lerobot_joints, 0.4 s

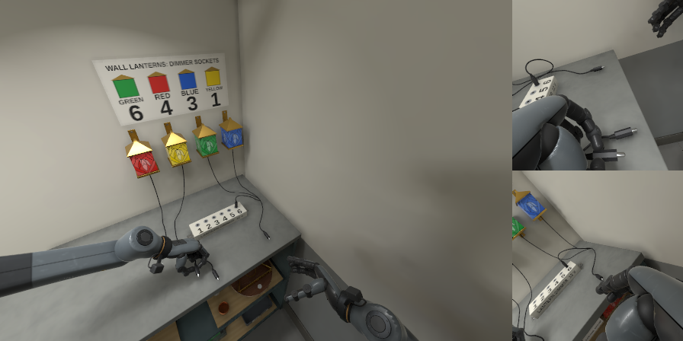R joints -27 43 -18 117 -95 21 -152, 391 -89 112, 11 93 -34, 94 -21 -26, 96, tips 17 -13 122, 29 106 123, 6 107 125, -18 107 121. L joints 41 81 -82 101 -51 22 135, 445 208 43, -21 -21 -96, -77 64 3, 1, tips 17 -31 108, 25 -54 109, 6 -44 67, -13 -41 59. Torso joints 768. Base. Camera 137 3 678, 80 3 -59, 3 -100 0
{"right_j1.pos": -26.9, "right_j2.pos": 42.9, "right_j3.pos": -18.2, "right_j4.pos": 117.4, "right_j5.pos": -95.4, "right_j6.pos": 21.2, "right_j7.pos": -152.2, "right_grip.pos": 100, "right_thumb_x.pos": 16.9, "right_thumb_y.pos": -12.7, "right_thumb_z.pos": 121.9, "right_index_x.pos": 29.1, "right_index_y.pos": 106.0, "right_index_z.pos": 123.5, "right_middle_x.pos": 5.6, "right_middle_y.pos": 107.0, "right_middle_z.pos": 124.6, "right_ring_x.pos": -18.0, "right_ring_y.pos": 106.8, "right_ring_z.pos": 121.1, "left_j1.pos": 40.5, "left_j2.pos": 81.4, "left_j3.pos": -81.6, "left_j4.pos": 100.9, "left_j5.pos": -51.0, "left_j6.pos": 21.7, "left_j7.pos": 134.7, "left_grip.pos": 1, "left_thumb_x.pos": 17.0, "left_thumb_y.pos": -31.3, "left_thumb_z.pos": 107.9, "left_index_x.pos": 24.6, "left_index_y.pos": -54.1, "left_index_z.pos": 109.4, "left_middle_x.pos": 5.6, "left_middle_y.pos": -43.7, "left_middle_z.pos": 66.7, "left_ring_x.pos": -13.3, "left_ring_y.pos": -41.0, "left_ring_z.pos": 59.0, "t1.pos": 767.7, "forward.pos": 0.0, "left.pos": 0.0, "turn_left.pos": 0.0}

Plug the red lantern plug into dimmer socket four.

{"right_j1.pos": -26.9, "right_j2.pos": 42.9, "right_j3.pos": -18.2, "right_j4.pos": 117.4, "right_j5.pos": -95.5, "right_j6.pos": 21.2, "right_j7.pos": -152.1, "right_grip.pos": 100, "right_thumb_x.pos": 16.8, "right_thumb_y.pos": -12.7, "right_thumb_z.pos": 121.9, "right_index_x.pos": 29.1, "right_index_y.pos": 105.9, "right_index_z.pos": 123.5, "right_middle_x.pos": 5.6, "right_middle_y.pos": 107.0, "right_middle_z.pos": 124.6, "right_ring_x.pos": -18.0, "right_ring_y.pos": 106.8, "right_ring_z.pos": 121.1, "left_j1.pos": 48.5, "left_j2.pos": 84.8, "left_j3.pos": -81.9, "left_j4.pos": 105.5, "left_j5.pos": -61.1, "left_j6.pos": 15.8, "left_j7.pos": 137.2, "left_grip.pos": 0, "left_thumb_x.pos": 18.2, "left_thumb_y.pos": -35.5, "left_thumb_z.pos": 106.5, "left_index_x.pos": 24.6, "left_index_y.pos": -50.8, "left_index_z.pos": 107.7, "left_middle_x.pos": 5.6, "left_middle_y.pos": -44.6, "left_middle_z.pos": 66.1, "left_ring_x.pos": -13.2, "left_ring_y.pos": -41.5, "left_ring_z.pos": 58.9, "t1.pos": 767.6, "forward.pos": 0.0, "left.pos": 0.0, "turn_left.pos": 0.0}
